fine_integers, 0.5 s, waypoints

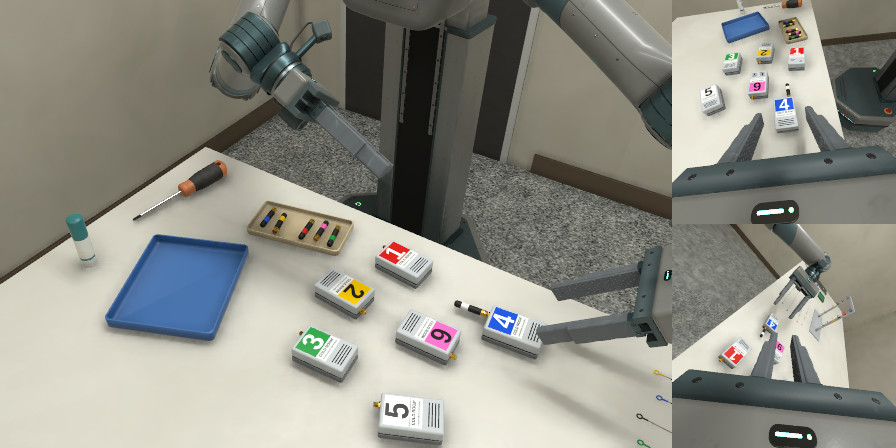R 563 338 207, -6 89 -45, 74 34 57, 24. L 532 616 79, 18 -75 -64, -97 -23 0, 75. Camera 1135 745 702, -58 -49 -65, -65 76 0
56335,33779,20653,-9133,-21535,-12783,2400,53206,61576,7930,19194,-15285,8994,7499

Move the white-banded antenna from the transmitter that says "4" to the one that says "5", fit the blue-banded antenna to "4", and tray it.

56338,33761,20595,-9131,-21536,-12783,2399,53533,59531,2033,19191,-15282,8993,7499
